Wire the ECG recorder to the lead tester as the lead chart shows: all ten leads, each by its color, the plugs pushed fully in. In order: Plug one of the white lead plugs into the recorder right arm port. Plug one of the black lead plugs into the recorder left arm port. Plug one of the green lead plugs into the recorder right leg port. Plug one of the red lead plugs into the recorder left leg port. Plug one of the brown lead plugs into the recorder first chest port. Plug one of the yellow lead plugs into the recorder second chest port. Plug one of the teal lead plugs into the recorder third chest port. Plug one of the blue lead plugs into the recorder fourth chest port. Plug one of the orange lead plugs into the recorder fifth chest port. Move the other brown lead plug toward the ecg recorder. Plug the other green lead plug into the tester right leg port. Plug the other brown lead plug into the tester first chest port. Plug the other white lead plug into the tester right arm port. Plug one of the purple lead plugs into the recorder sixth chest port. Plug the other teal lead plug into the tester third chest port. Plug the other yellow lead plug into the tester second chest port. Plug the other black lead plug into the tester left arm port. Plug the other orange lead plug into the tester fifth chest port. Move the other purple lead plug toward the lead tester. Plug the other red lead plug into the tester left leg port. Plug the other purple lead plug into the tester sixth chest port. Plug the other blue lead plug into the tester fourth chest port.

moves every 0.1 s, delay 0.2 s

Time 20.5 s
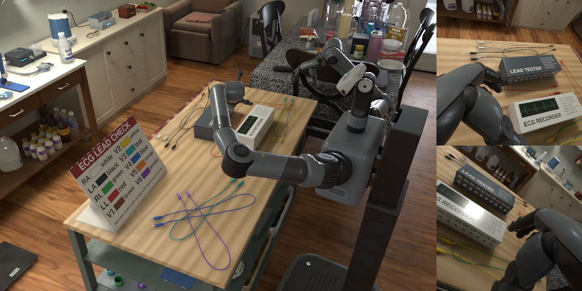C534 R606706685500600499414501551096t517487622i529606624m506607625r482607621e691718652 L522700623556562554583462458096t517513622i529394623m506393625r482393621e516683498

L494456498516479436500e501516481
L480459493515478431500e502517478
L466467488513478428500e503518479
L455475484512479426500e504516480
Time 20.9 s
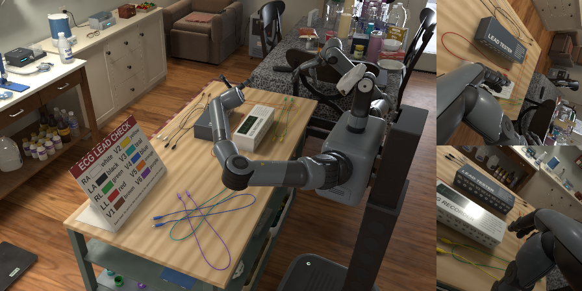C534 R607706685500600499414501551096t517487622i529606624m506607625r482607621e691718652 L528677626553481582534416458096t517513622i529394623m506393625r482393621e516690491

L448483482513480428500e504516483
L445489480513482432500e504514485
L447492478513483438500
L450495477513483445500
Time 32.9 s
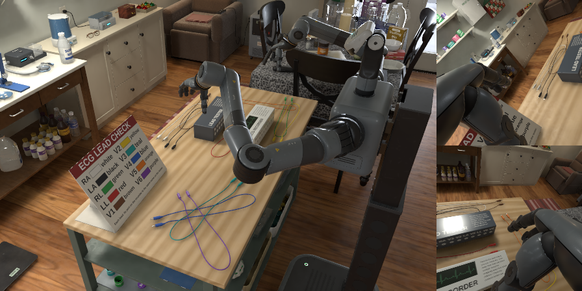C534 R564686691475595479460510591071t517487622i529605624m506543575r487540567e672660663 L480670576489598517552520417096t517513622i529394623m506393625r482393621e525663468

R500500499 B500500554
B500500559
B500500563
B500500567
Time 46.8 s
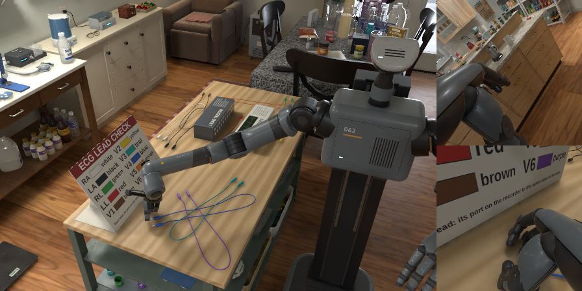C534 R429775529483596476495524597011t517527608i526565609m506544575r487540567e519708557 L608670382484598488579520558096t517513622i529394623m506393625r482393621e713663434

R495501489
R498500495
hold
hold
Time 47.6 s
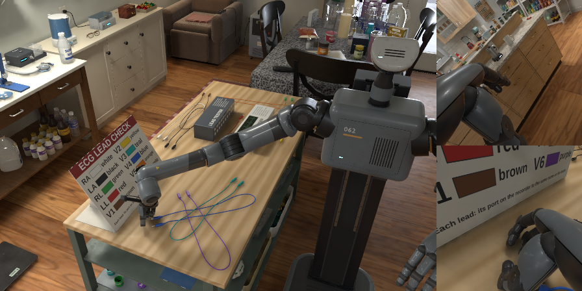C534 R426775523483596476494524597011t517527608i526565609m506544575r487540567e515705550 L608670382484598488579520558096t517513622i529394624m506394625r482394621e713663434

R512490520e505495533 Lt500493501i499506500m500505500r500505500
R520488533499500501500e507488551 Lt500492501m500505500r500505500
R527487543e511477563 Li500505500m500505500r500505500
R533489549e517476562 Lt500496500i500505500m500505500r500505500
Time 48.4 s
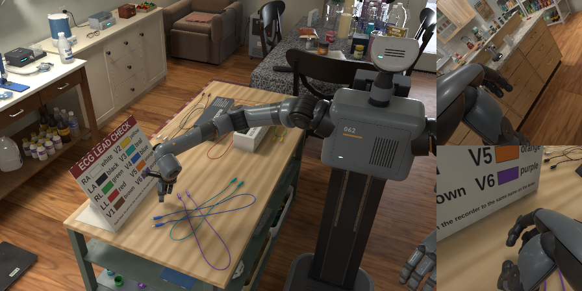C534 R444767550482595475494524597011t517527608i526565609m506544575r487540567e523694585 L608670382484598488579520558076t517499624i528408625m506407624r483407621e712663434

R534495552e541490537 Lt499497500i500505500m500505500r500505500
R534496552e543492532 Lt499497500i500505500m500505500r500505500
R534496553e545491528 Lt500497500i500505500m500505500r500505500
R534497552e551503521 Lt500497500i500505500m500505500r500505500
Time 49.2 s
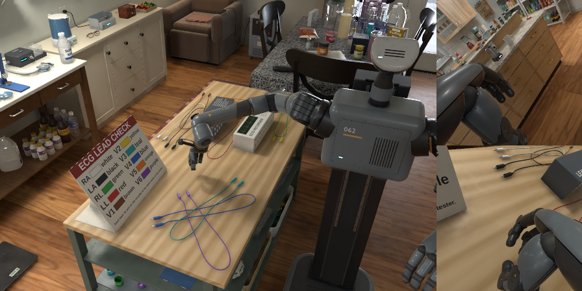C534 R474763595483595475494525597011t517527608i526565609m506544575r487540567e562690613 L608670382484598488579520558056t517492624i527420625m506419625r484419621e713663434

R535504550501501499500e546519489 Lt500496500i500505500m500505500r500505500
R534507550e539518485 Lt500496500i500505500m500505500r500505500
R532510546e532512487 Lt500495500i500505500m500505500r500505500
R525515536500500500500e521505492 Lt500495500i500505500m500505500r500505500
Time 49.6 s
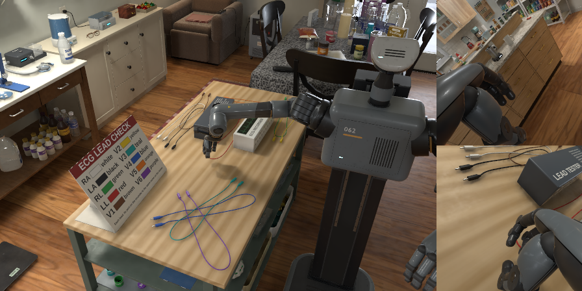C534 R488765618483595475494524597011t517527608i526565609m506544575r487540567e585698611 L608670382484598488579520558045t517488624i526427625m506425625r485426621e713663434

R517518525 Lt500495500i500505500m500505500r500505500
R509513513 Lt500495500i500505500m500505500r500505500
Lt500494500i500505500m500505500r500505500
Lt500494500i500505500m500505500r500505500
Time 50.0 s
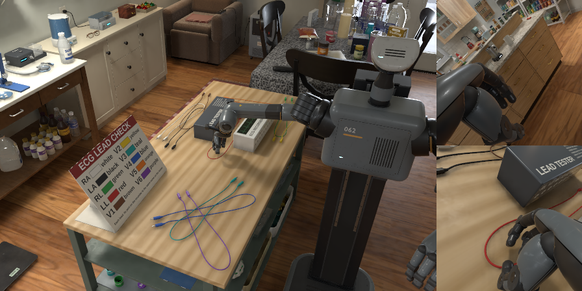C534 R498771632483595475494524597011t517527608i526565609m506544575r487540567e595702607 L608670382484598488579520558034t517482624i525433625m506432625r486432621e713663434

Lt500494500i500505500m500505500r500505500
Lt500494500i500505500m500505500r500505500
Lt500494500i500505500m500505500r500505500
R500502499 Lt500494500i499505500m500505500r500505500
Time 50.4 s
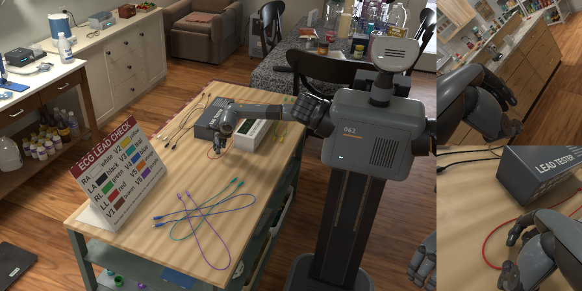C534 R498771632483595475494524597011t517527608i526565609m506544575r487540567e596702607 L608670382484598488579520558021t517475624i525439625m506438625r486438621e713663434

R500504499 Lt500494500i499506500m500505500r500505500
R501505499 Lt500494500i499506500m500505500r500505500
R501505499 Lt500494500m500505500r500505500
R501505498 Lt500494500m500504500
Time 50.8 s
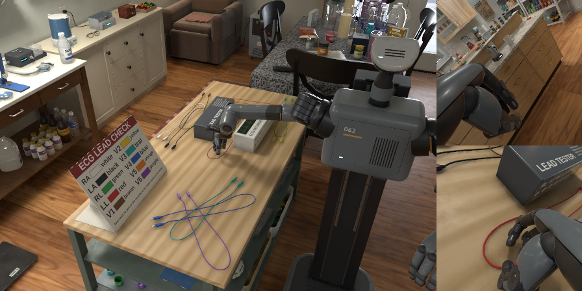C534 R498772632483595475494524597011t517527608i526565609m506544575r487540567e596702607 L608670382484598488579520558007t517468624i524445625m506444625r487444621e713663434

R501505498500501500500 Lt500494500
R501505499
R500506500 Lt500492497i500504498m500502499
R500506500 Lt501486495i499508497m500504498
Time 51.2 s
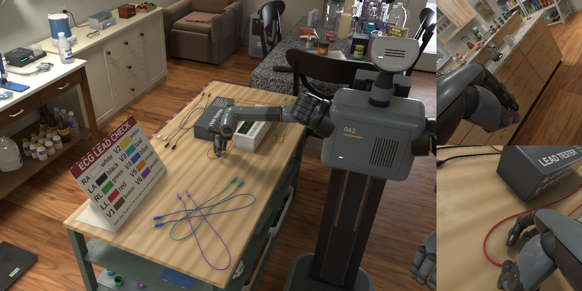C534 R499774632483595475495524597011t517527608i526565609m506544575r487540567e596703606 L608670382484598488579520558000t517462624i524448625m506448625r487448621e713663434

R500506500 Lt502484494i499510496m500505498
R501506500 Lt502490497i499507498m500503499
R500505500 Lt501498499i500502499m500501500
R500500500i500501500 Lt501500499i500501499m500500499
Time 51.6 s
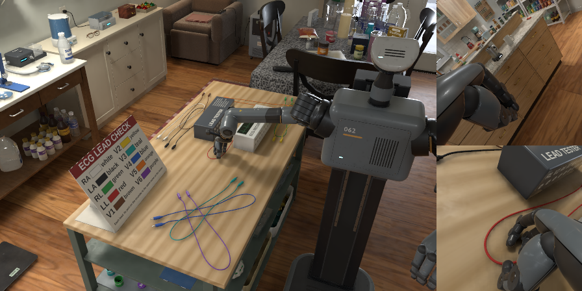C534 R499777632483595476495524597011t517527608i526565609m506544575r487540567e595704606 L608670382484598488579520558000t516458623i524449625m506450624r487448621e713663434

Lt500499499m500500499
Li500502499
Lt500497499
Ri500501501 Lm500501500
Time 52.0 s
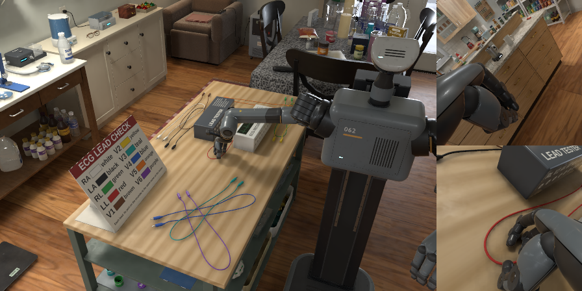C534 R499777632483595476495524597011t517527608i526565608m506544575r487540567e595704606 L608670382484598488579520558000t516460623i524448624m506450624r487448621e713663434

hold
R499500499
R497501497
R494502493 Lt501497499i500503499
R490502489
R486502485500499500500
R485502484
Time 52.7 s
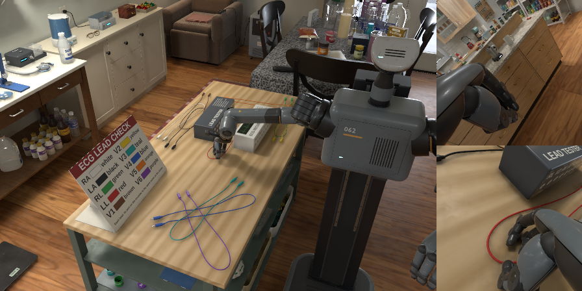C534 R498777630483595476495524597011t517527608i526565609m506544575r487540567e594704606 L608670382484598488579520558000t516460623i524448624m506450624r487448621e713663434

R485502484
R484502483i500501501e486508497
R482502481e484509496
R482502480e483507497
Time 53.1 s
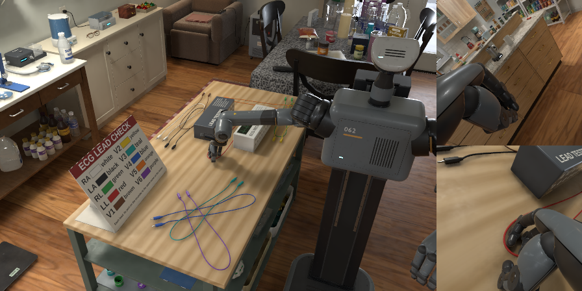C534 R492777624483596476494523597011t517527608i526565609m506544575r487540567e590705606 L608670382484598488579520558000t516460623i524449624m506450624r487448621e713663434

R482502480e483506497
R482502481e482507497
R481503481e481507496
R479503479e479507495
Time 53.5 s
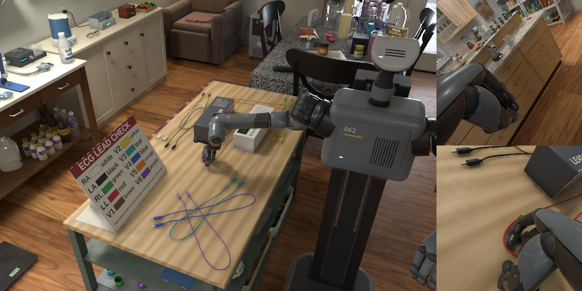C534 R484777616483596476494523597011t517527608i526565609m506544575r487540567e583708605 L608670382484598488579520558000t516460623i524449624m506450624r487448621e713663434

R478503478e477507494
R477503478i500502502
R479503480e478501497
R488503488e486498499
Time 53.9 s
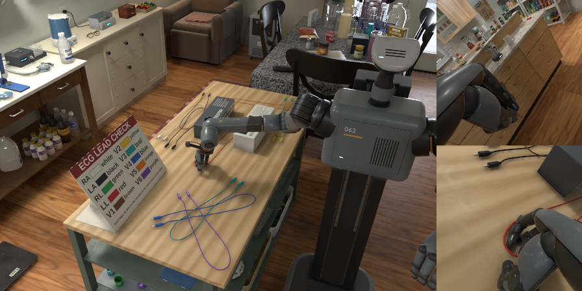C534 R476777608483596476494523597011t517527608i526565608m506544575r487540567e575711603 L609670382484598488579520558000t516460623i524449624m506450624r487448621e713663434

Li500502500
hold
Li500503499
R497503497
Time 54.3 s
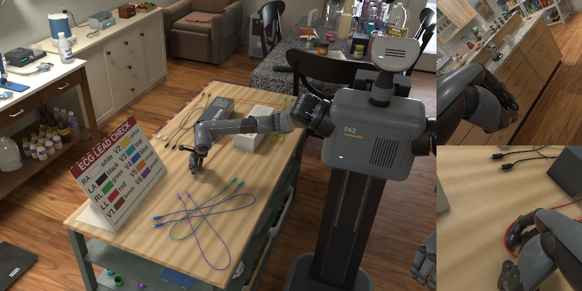C534 R471777603483596476494523597011t517527608i526565609m506544575r487540567e569711602 L608670382484598488579520558000t516460623i524448625m506450624r487448621e713663434

R488503489499501499500e484494502
R480503481e472487504
R477503478499500499500e470489501 Li500502499
R476503477e470491497
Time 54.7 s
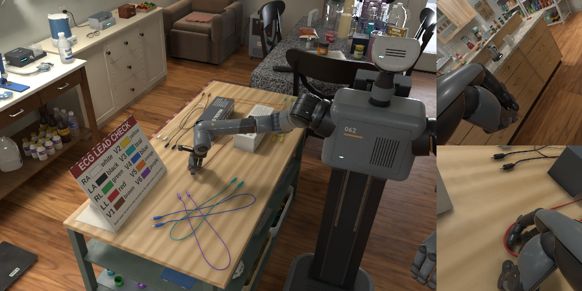C534 R469777601483596476495523597011t517527608i526566609m506544575r487540567e566710603 L609670382484598488579520558000t516460623i524449625m506450624r487448621e713663434

R477503474e468489496
R478503472499500500500e469489494
R481503471e472491492
R483503471e475493490
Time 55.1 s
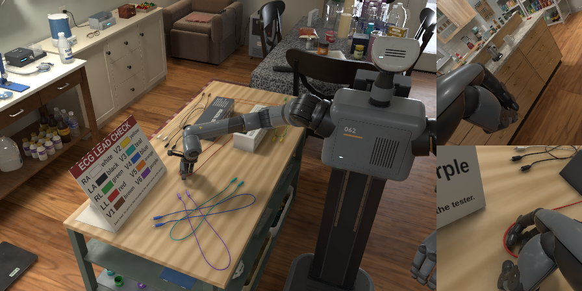C534 R461777593483596476495523597011t517527608i526566609m506544575r487540567e553704602 L609670382484598488579520558000t516460623i524449624m506450624r487448621e713663434

R484503470e477497487
R483503468e475496485
R483503469e476496485
R484503471
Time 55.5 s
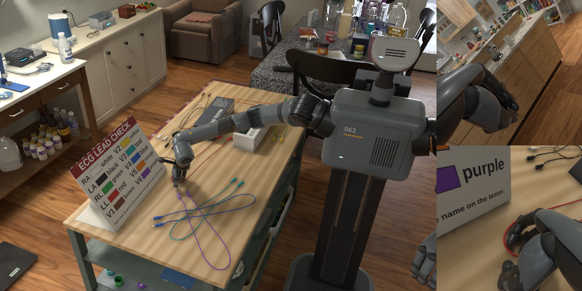C534 R452777579483596476496523597011t517527608i526566609m506544575r487540567e542701598 L609670382484598488579520558000t516460623i524449624m506450624r487448621e713663434

R485503472
R486503471i500501501e481499481
R486503471e481497481
R485503472
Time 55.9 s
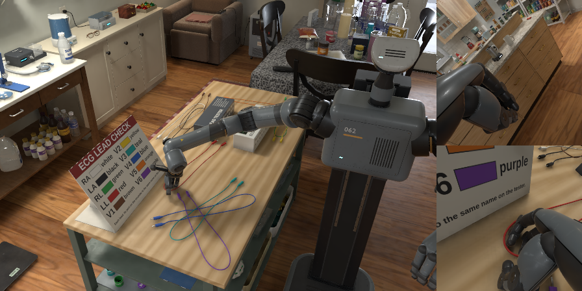C534 R446777569483596476496523597011t517527608i526566609m506544575r487540567e532700591 L609670382484598488579520558000t516460623i524449624m506450624r487448621e713664434

R486503472
R487503471
R488503473i500500501e486500478
R489503474e486497479
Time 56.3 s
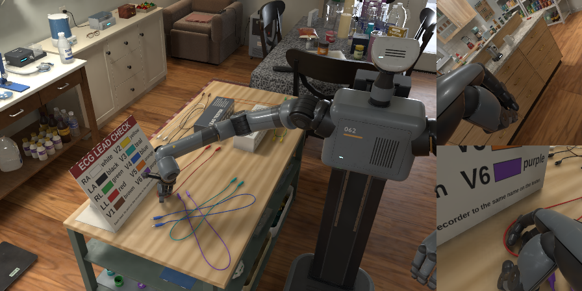C534 R440777555483596476496523597012t517527608i526566609m506544575r487540567e525700583 L609670382484598488579520558000t516460623i524449624m506450624r487448621e713663434

R489503475
R489503475
R490503475
R490503476e489497478
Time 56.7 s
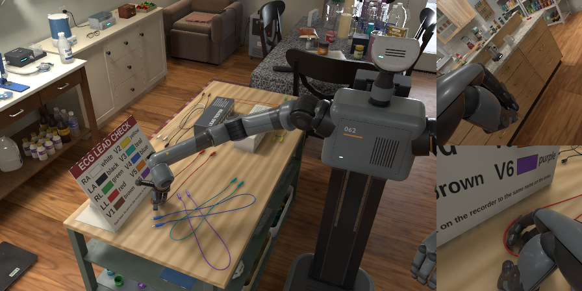C534 R435777545483596476496523597011t517527608i526565609m506544575r487540567e519699573 L609670382484598488579520558000t516460623i524449624m506450624r487448621e713663434

R490503478
R491503480
R492503480499499499500
R492503481e493496478
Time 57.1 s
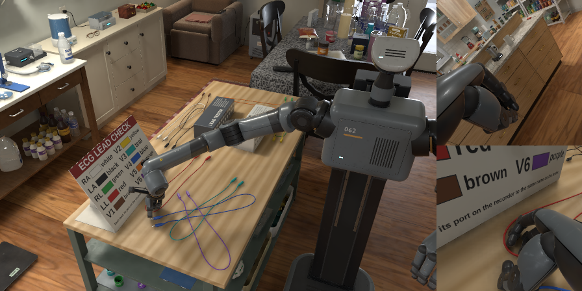C534 R431777535483596476496523597011t517527608i526565609m506544575r487540567e514699564 L609670382484598488579520558000t516460623i524449624m506450624r487448621e713664434

R493503482e493496479
R494503485i500502502
hold
hold
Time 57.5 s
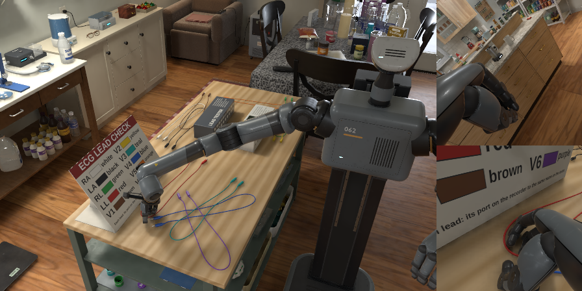C534 R427776528484596476495524597011t517527608i526565609m506544575r487540567e511697555 L609670382484598488579520558000t516460623i524449624m506450624r487448621e713663434

R500504499i500501501
hold
hold
R501500502
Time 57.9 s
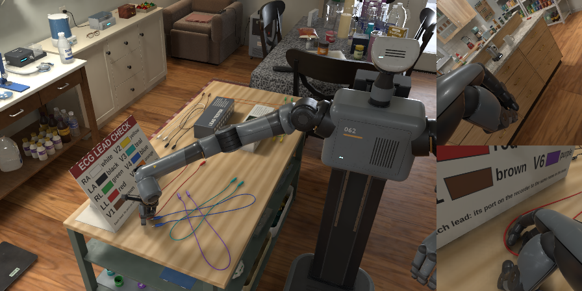C534 R427776526483596476495524597011t517527608i526566609m506544575r487540567e511697552 L609670382484598488579520558000t516460623i524449624m506450624r487448621e713663434

R502497505
R503493507
R503489506i500499499
R500482499
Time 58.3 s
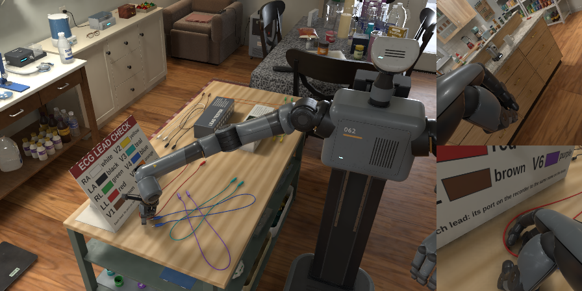C534 R427776527484596476495524597012t517527608i526566610m506544575r487540567e511697554 L608671382484598488579520558000t516460623i524449624m506450624r487448621e713664434

R496474492500497501500
R496459493501491502500
R497445498502486502500e498474526
R494437499502481502500e499471525
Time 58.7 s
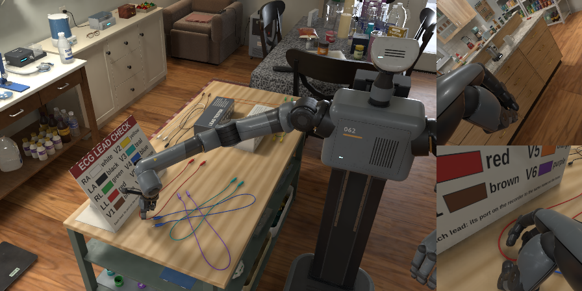C534 R427768526483595475493524597011t517527608i526566609m506544575r487540567e511694559 L608670382484598488579520558000t516460623i524449624m506450624r487448621e713663434

R489435497501478503500e498469519
R481438493501476503500e497470510
R473442489502475504500e495476499
R467448487501476504500
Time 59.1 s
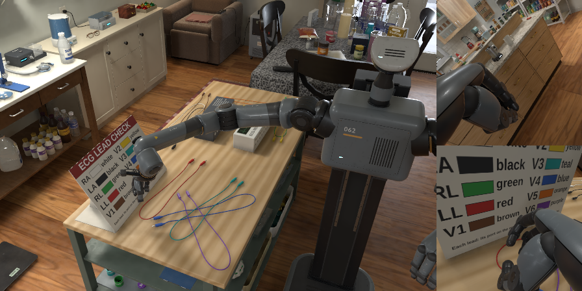C534 R424743525486595473467521592011t517527608i526566609m506544575r487540567e510682569 L608670382484598488579520558000t516460623i524449624m506450624r487448621e713663434

R464453486500477504500
R468463488500481504500
R475475491500486503500
R486487494500492502500
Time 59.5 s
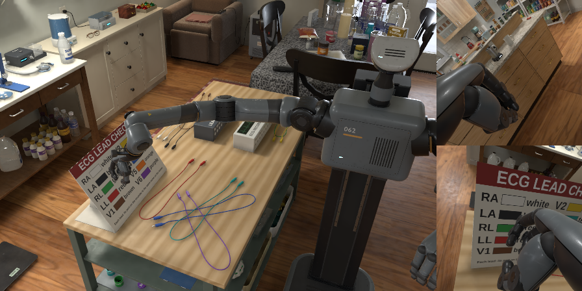C534 R411719520491595471435517574011t517527608i526566609m506544575r487540567e507673565 L608670382484598488579520558000t516460623i524449624m506450624r487448621e713663434

R495497498
R499501500
hold
B499500500
